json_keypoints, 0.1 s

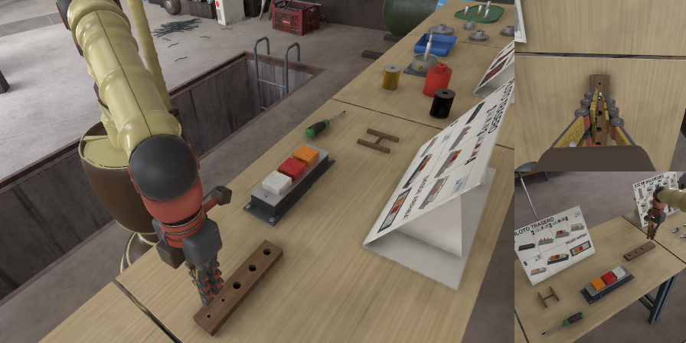R 704 -297 95, 1 0 -100, -100 -5 -1, 8. Base. Camera 1005 -462 628, -51 56 -65, 78 62 -8
{"arm": {"points": [702.2, -296.3, 214.6, 717.6, -295.8, 94.8, 689.5, -297.2, 94.4]}, "base": [0.0, 0.0, 0.000]}

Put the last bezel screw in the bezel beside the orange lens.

{"arm": {"points": [693.6, -248.5, 232.2, 707.3, -246.4, 112.3, 682.0, -250.3, 112.1]}, "base": [0.0, 0.1, 0.000]}
